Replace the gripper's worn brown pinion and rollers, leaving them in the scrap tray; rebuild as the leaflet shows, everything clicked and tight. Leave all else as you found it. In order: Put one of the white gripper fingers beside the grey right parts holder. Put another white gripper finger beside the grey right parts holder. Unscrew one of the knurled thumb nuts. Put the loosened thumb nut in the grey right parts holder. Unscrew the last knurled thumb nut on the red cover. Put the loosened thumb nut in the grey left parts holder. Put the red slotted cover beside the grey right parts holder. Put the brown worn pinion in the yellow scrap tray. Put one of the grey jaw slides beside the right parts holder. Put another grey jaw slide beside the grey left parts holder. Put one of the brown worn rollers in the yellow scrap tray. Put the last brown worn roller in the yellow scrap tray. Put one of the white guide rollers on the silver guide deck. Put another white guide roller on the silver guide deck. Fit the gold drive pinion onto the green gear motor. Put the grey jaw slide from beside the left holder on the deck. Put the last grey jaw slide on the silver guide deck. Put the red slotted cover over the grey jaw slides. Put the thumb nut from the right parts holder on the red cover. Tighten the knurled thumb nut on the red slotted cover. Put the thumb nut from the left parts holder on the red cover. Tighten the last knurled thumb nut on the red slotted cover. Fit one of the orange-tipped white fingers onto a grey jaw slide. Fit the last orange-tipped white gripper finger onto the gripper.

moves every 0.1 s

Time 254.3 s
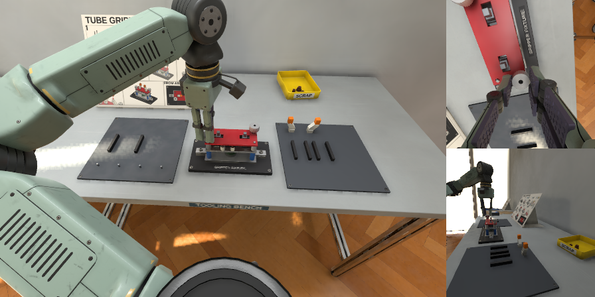C548 R490582347500600500471500404024e424544289

R501501500500562500500e500500500
R501501500500562500500e500502501
R501501500500562500500e500501501
R501501500500563500500e501497499
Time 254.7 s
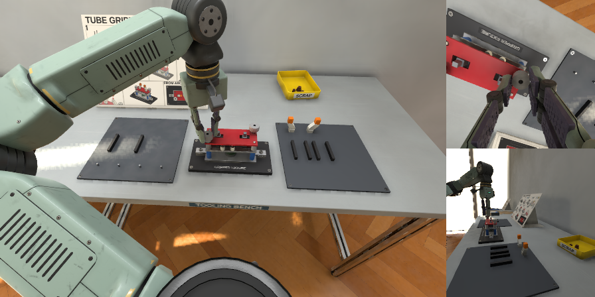C548 R490582347500600500407500463024e424544289

R501501500500562500500e500503502
R501501500500558500500
R501501500500537500500
R501501500500515500500
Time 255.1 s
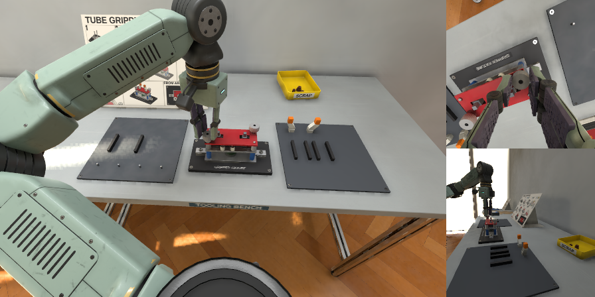C548 R490582347500600500410500544024e424548291

hold
hold
R500500500500500500500
hold
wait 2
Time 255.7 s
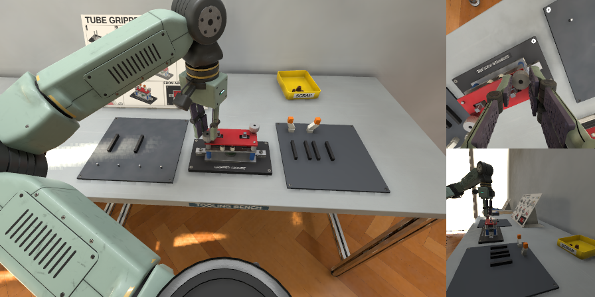C548 R490582347500600500413500550024e424549291

R501501500500493500510
R501501500500485500509
R501501500500467500500
R500500500500449500500
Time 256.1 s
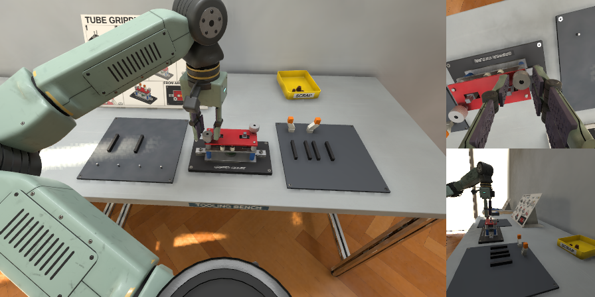C548 R490582347500600500402500518033e424546290

R500499500500441500500e504472486
R500499501500440500500
R499499501500439500500e503483491
R499500500500438500500e501493495
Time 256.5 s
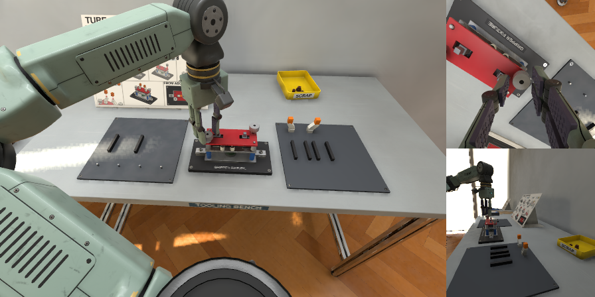C548 R490582347500600500424500435033e426536285

R499500500500439500500e500499498
R500500500500439500500e499504501
R500500500501439500500e500499499
R500500500500439500500e500497498
